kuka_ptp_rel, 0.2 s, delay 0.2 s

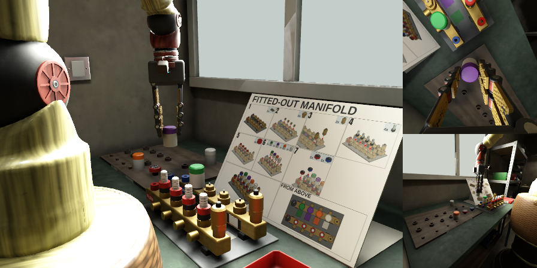R joints -53 2 33 99 0 45 -18, 330 404 1035, 0 1 -100, -94 33 0, 36. Torso joints 262. Base. Camera 104 -442 1215, 34 91 -22, 93 -36 -3

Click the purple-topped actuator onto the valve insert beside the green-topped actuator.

PTP_REL {A1 6.22, A2 -3.23, A3 0.64, A4 3.83, A5 -0.12, A6 -0.93, A7 -6.76}
GRIP(25.8)
